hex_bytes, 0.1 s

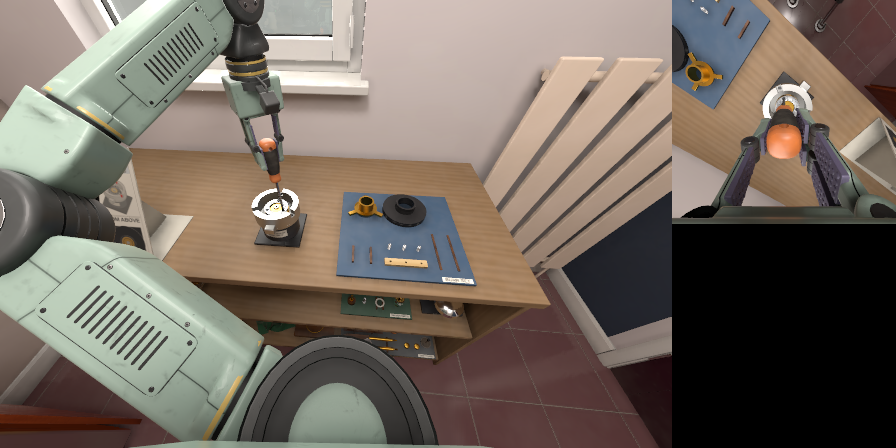R -143 259 432, 0 100 0, -83 0 -56, 31. Base. Camera 521, 0 74 67, 100 0 0

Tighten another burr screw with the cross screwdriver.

7FC7F880081380B87CD22800800800
